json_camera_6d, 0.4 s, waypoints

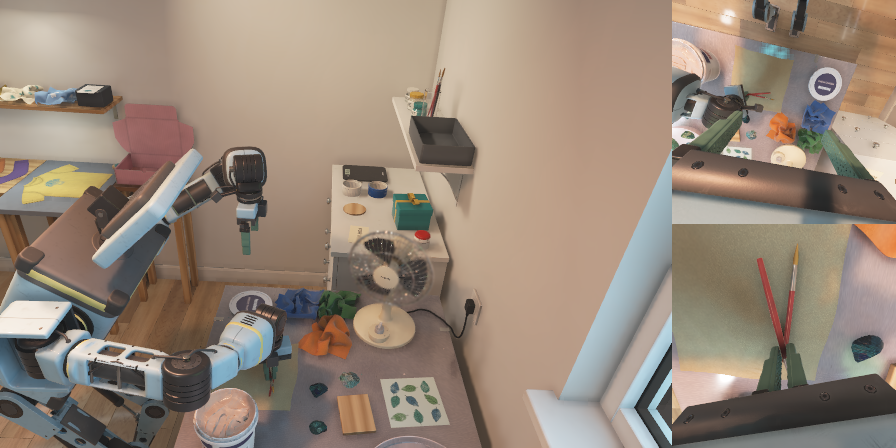R -187 428 1361, -6 86 51, 96 -9 27, 9. L -233 38 1307, -6 85 52, 3 -51 86, 110. Base. Camera 1129, 6 -85 -52
{"right": {"position": [-0.187, 0.428, 1.361], "rotation": [-0.277, -0.509, 0.815, 0.959, -0.091, 0.269], "gripper": 0.009}, "left": {"position": [-0.233, 0.038, 1.307], "rotation": [-0.998, -0.067, -0.006, 0.029, -0.515, 0.857], "gripper": 0.110}, "base": [0.000, 0.000, 0.000]}

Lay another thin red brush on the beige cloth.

{"right": {"position": [-0.191, 0.432, 1.376], "rotation": [-0.052, -0.517, 0.854, 0.997, 0.024, 0.076], "gripper": 0.006}, "left": {"position": [-0.233, 0.038, 1.307], "rotation": [-0.998, -0.067, -0.006, 0.029, -0.515, 0.857], "gripper": 0.110}, "base": [0.000, 0.000, 0.000]}
